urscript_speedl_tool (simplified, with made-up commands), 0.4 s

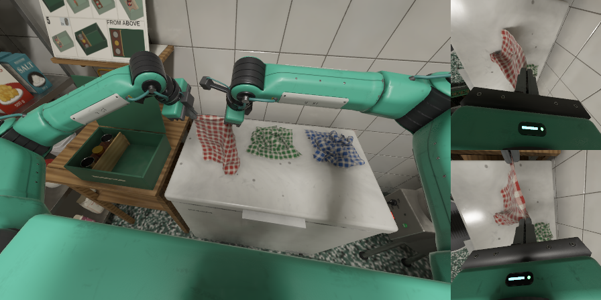R 12 375 431, -18 88 44, 13 -42 90, 2. L -109 374 446, 31 88 37, 14 -43 89, 2. Base. Head 9 52. Camera 653, 0 79 62, 100 0 0

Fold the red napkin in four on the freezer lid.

right: speedl(in_tool([0.006, 0.046, 0.067, 0.04, 0.00, 0.01]), a=5)
right: rq_move(247)
left: speedl(in_tool([0.036, 0.046, 0.055, 0.05, 0.00, -0.01]), a=5)
left: rq_move(247)
set_base([0.000, 0.000, -0.002])
set_head([0.00, 0.00])
